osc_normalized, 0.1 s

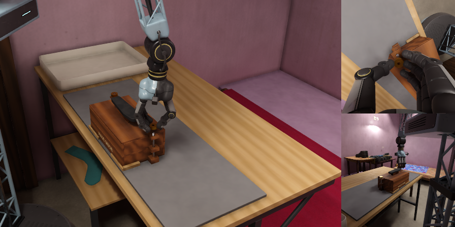R 613 107 167, -7 -1 -100, -99 -12 7, 22, tips 0 -22 175, 30 18 177, 0 23 178, -30 17 177. Camera 889 -1025 891, -16 85 -51, 98 20 2

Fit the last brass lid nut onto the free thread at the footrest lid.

[0.008, -0.022, -0.006, 0.003, -0.004, 0.000, 0.91, 0.000, 0.000, 0.000, 0.000, 0.000, 0.000, 0.000, 0.000, 0.000, 0.000, 0.000, 0.000]
